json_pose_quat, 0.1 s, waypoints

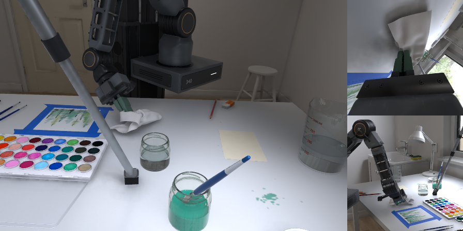R 200 -372 34, 76 -3 -65, 57 51 64, 2. Camera 759 -800 358, -59 68 -43, 74 67 5
{"arm": {"position": [0.200, -0.372, 0.034], "rotation": [0.369, 0.454, 0.787, 0.194], "gripper": 0.002}}

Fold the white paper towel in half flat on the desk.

{"arm": {"position": [0.201, -0.372, 0.032], "rotation": [0.364, 0.455, 0.788, 0.199], "gripper": 0.003}}
